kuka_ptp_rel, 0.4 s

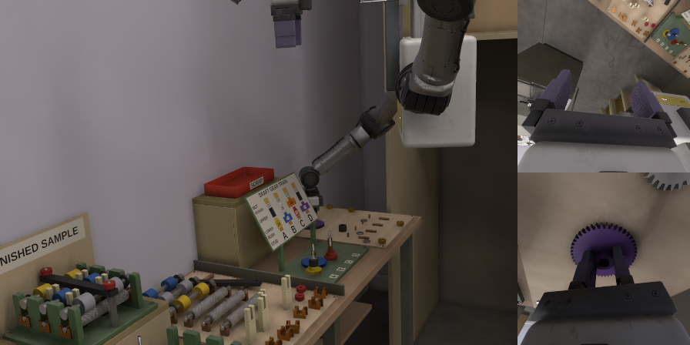R joints 23 58 -58 73 66 -55 -2, 403 -508 23, 0 0 -100, 26 -97 0, 29. L joints 12 125 12 104 130 -103 19, 327 461 729, 0 0 -100, 0 -100 0, 94. Torso joints 498. Base. Camera 173 1678 756, 18 -95 -23, -98 -17 -7

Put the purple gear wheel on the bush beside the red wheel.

R: PTP_REL {A1 -3.84, A2 7.00, A3 0.08, A4 18.26, A5 -4.95, A6 -2.42, A7 13.76}
R: GRIP(0.0)
L: PTP_REL {A1 0.06, A2 -0.02, A3 -0.04, A4 0.01, A5 -0.03, A6 -0.05, A7 -0.02}
